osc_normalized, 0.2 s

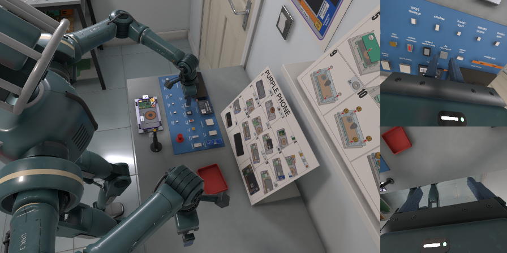R 358 -320 281, 0 0 -100, 0 -100 0, 110. L 503 241 49, 1 0 -100, 1 100 0, 27. Base. Camera 302 -531 1004, 16 55 -82, 97 -22 4

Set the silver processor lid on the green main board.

[0.000, 0.000, 0.000, 0.000, 0.000, 0.000, -1.00, -0.005, 0.002, -0.059, 0.000, 0.000, 0.000, 0.52, 0.000, 0.000, 0.000]
